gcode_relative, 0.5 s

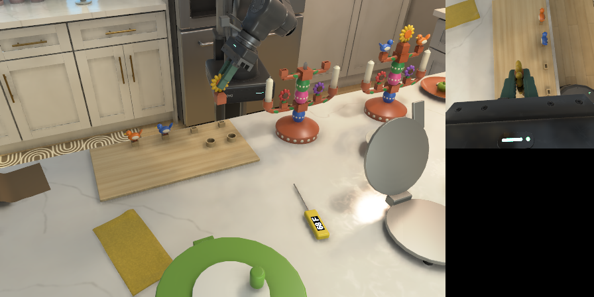R 619 -190 1131, 12 -57 -81, -98 -20 0, 11. Base. Camera 1571 -359 1613, -79 15 -59, 18 98 0

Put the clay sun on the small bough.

G91 G1 X-20.2 Y93.3 Z65.8 A0.0 B0.0 C0.0 S0.0
